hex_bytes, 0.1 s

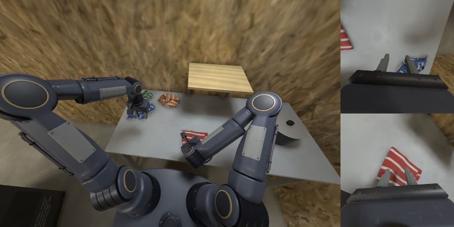R 122 654 299, 8 74 67, 79 -45 41, 41. L -171 549 409, 0 100 0, -97 0 23, 45. Base. Head 8 52. Camera 730, 0 79 61, 100 0 0

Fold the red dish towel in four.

82C7F481A7CD8178E1979800800800800800800976800800800800800
